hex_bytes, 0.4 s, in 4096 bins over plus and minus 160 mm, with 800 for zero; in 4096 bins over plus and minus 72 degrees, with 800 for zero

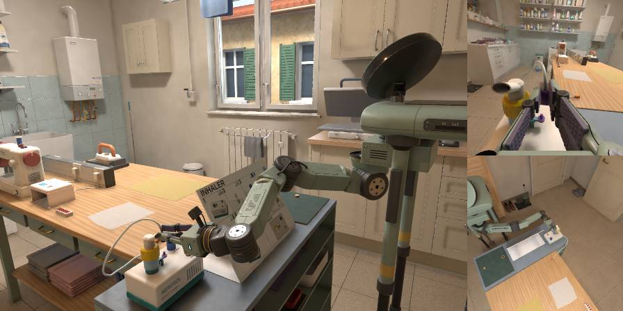R -202 410 774, -85 15 50, 50 -7 86, 14. Base. Camera 1382, -1 24 97, 100 3 0

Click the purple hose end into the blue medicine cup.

6E17CD8077F784C83FFFF800800800
